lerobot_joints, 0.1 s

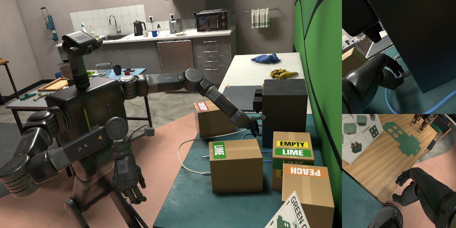R joints 88 42 -75 105 69 -104 118, 486 -175 255, -2 34 -94, 55 -78 -30, 32, tips 15 23 124, 24 71 125, 7 70 125, -10 40 66, -21 39 59. L joints 86 55 -123 63 -127 79 -40, 473 640 58, 12 30 -94, 34 -91 -25, 8, tips 12 -32 124, 23 -56 126, 5 -54 126, -10 -43 56, -22 -41 51. Torso joints 371. Base. Camera 1105 -634 857, -63 65 -42, 75 64 -13
{"right_j1.pos": 87.5, "right_j2.pos": 41.6, "right_j3.pos": -74.8, "right_j4.pos": 105.4, "right_j5.pos": 69.1, "right_j6.pos": -104.2, "right_j7.pos": 117.7, "right_grip.pos": 34, "right_thumb_x.pos": 15.2, "right_thumb_y.pos": 23.3, "right_thumb_z.pos": 124.0, "right_index_x.pos": 23.5, "right_index_y.pos": 70.7, "right_index_z.pos": 125.5, "right_middle_x.pos": 6.5, "right_middle_y.pos": 70.2, "right_middle_z.pos": 125.4, "right_ring_x.pos": -10.2, "right_ring_y.pos": 40.5, "right_ring_z.pos": 66.1, "right_little_x.pos": -21.4, "right_little_y.pos": 39.0, "right_little_z.pos": 59.4, "left_j1.pos": 86.1, "left_j2.pos": 54.8, "left_j3.pos": -123.2, "left_j4.pos": 63.4, "left_j5.pos": -126.6, "left_j6.pos": 78.8, "left_j7.pos": -40.4, "left_grip.pos": 9, "left_thumb_x.pos": 12.1, "left_thumb_y.pos": -31.8, "left_thumb_z.pos": 124.0, "left_index_x.pos": 23.3, "left_index_y.pos": -56.3, "left_index_z.pos": 125.8, "left_middle_x.pos": 5.4, "left_middle_y.pos": -54.0, "left_middle_z.pos": 125.7, "left_ring_x.pos": -10.5, "left_ring_y.pos": -42.5, "left_ring_z.pos": 55.9, "left_little_x.pos": -21.9, "left_little_y.pos": -41.4, "left_little_z.pos": 50.9, "t1.pos": 371.1, "forward.pos": 0.0, "left.pos": 0.0, "turn_left.pos": 0.0}

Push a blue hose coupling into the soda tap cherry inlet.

{"right_j1.pos": 87.5, "right_j2.pos": 41.6, "right_j3.pos": -74.8, "right_j4.pos": 105.4, "right_j5.pos": 69.1, "right_j6.pos": -104.2, "right_j7.pos": 117.7, "right_grip.pos": 33, "right_thumb_x.pos": 15.2, "right_thumb_y.pos": 23.5, "right_thumb_z.pos": 124.0, "right_index_x.pos": 23.5, "right_index_y.pos": 70.7, "right_index_z.pos": 125.7, "right_middle_x.pos": 6.6, "right_middle_y.pos": 70.2, "right_middle_z.pos": 125.4, "right_ring_x.pos": -10.0, "right_ring_y.pos": 40.7, "right_ring_z.pos": 66.2, "right_little_x.pos": -21.1, "right_little_y.pos": 38.9, "right_little_z.pos": 59.5, "left_j1.pos": 86.1, "left_j2.pos": 54.9, "left_j3.pos": -123.3, "left_j4.pos": 63.6, "left_j5.pos": -126.6, "left_j6.pos": 78.9, "left_j7.pos": -40.4, "left_grip.pos": 8, "left_thumb_x.pos": 15.0, "left_thumb_y.pos": -31.8, "left_thumb_z.pos": 123.0, "left_index_x.pos": 23.3, "left_index_y.pos": -63.3, "left_index_z.pos": 124.8, "left_middle_x.pos": 6.4, "left_middle_y.pos": -62.0, "left_middle_z.pos": 124.7, "left_ring_x.pos": -10.5, "left_ring_y.pos": -41.5, "left_ring_z.pos": 59.9, "left_little_x.pos": -20.9, "left_little_y.pos": -40.4, "left_little_z.pos": 53.8, "t1.pos": 371.1, "forward.pos": 0.0, "left.pos": 0.0, "turn_left.pos": 0.0}
